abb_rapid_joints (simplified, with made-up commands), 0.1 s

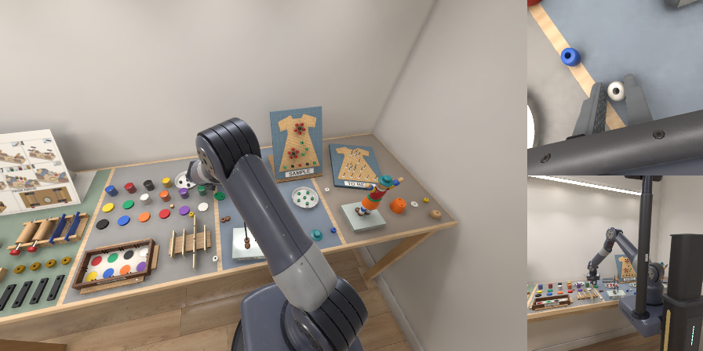R joints -29 57 75 -46 35 -94, 624 208 17, 49 -20 -85, -37 -93 1, 22. Torso joints 476. Base. Camera 19 138 700, 66 -14 -74, -21 -98 0
MoveAbsJ [-29.1,57.1,74.9,-45.6,35.5,-94.3], v10, fine, tool0;
g_MoveTo 21.7;
Set_torso [475.6];
Set_base [0.0,0.0,0.0];

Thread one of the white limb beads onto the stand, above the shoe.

g_MoveTo 10.0;
Set_base [0.0,0.1,0.0];
